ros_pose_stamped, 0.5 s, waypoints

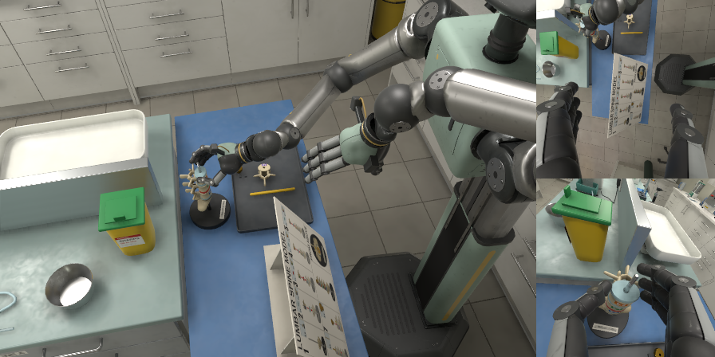R 731 -142 236, 85 -13 -50, 5 -94 33, 37, tips 0 -29 144, 23 25 147, 0 26 146, -23 28 147. L 393 147 541, 25 -26 -93, -97 -4 -25, 126, tips 0 76 145, 23 -74 147, 0 -74 147, -23 -74 147. Base. Camera 572 718 1274, -3 -61 -79, -99 10 -4
right_pose: {position: {x: 0.7313, y: -0.1416, z: 0.2358}, orientation: {x: 0.860, y: 0.105, z: 0.480, w: 0.135}}
right_gripper: {position: 0.0375}
right_thumb: {thumb_x: 0.0000, thumb_y: -0.0290, thumb_z: 0.1444}
right_index: {index_x: 0.0230, index_y: 0.0247, index_z: 0.1465}
right_middle: {middle_x: 0.0000, middle_y: 0.0262, middle_z: 0.1463}
right_ring: {ring_x: -0.0230, ring_y: 0.0282, ring_z: 0.1469}
left_pose: {position: {x: 0.3932, y: 0.1469, z: 0.5412}, orientation: {x: 0.697, y: -0.693, z: 0.183, w: 0.002}}
left_gripper: {position: 0.1261}
left_thumb: {thumb_x: 0.0000, thumb_y: 0.0758, thumb_z: 0.1449}
left_index: {index_x: 0.0230, index_y: -0.0741, index_z: 0.1465}
left_middle: {middle_x: 0.0000, middle_y: -0.0741, middle_z: 0.1465}
left_ring: {ring_x: -0.0230, ring_y: -0.0741, ring_z: 0.1465}
base: {forward: 0.0000, left: 0.0000, turn_left: 0.000}

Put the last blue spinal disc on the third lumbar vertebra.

right_pose: {position: {x: 0.7315, y: -0.1424, z: 0.2353}, orientation: {x: 0.860, y: 0.111, z: 0.480, w: 0.131}}
right_gripper: {position: 0.0400}
right_thumb: {thumb_x: 0.0000, thumb_y: -0.0298, thumb_z: 0.1440}
right_index: {index_x: 0.0230, index_y: 0.0269, index_z: 0.1465}
right_middle: {middle_x: 0.0000, middle_y: 0.0281, middle_z: 0.1462}
right_ring: {ring_x: -0.0230, ring_y: 0.0291, ring_z: 0.1469}
left_pose: {position: {x: 0.3941, y: 0.1471, z: 0.5409}, orientation: {x: 0.697, y: -0.694, z: 0.182, w: -0.001}}
base: {forward: -0.0001, left: -0.0002, turn_left: 0.000}
